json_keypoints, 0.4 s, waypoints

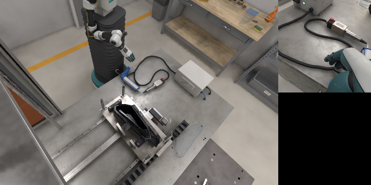R 374 -173 155, -6 42 -91, 99 -11 -12, 96, tips 15 -10 124, 21 103 125, 4 103 125, -12 104 121, -27 99 105. Base. Camera 865 -1038 1182, -18 48 -86, 85 51 11
{"arm": {"points": [381.2, -223.6, 263.4, 316.6, -166.9, 161.6, 431.0, -179.9, 147.8], "thumb": [15.4, -10.0, 123.7], "index": [21.1, 103.0, 125.2], "middle": [4.0, 103.2, 125.1], "ring": [-12.3, 104.2, 121.4], "little": [-27.3, 99.2, 105.0]}, "base": [0.0, 0.0, 0.000]}

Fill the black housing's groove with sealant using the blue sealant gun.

{"arm": {"points": [423.6, -241.9, 228.5, 360.5, -212.7, 115.9, 471.3, -223.2, 106.4], "thumb": [15.5, -3.9, 125.7], "index": [21.1, 101.0, 126.2], "middle": [4.0, 101.1, 125.1], "ring": [-12.3, 102.2, 121.4], "little": [-28.3, 101.2, 104.0]}, "base": [0.0, -0.3, 0.000]}
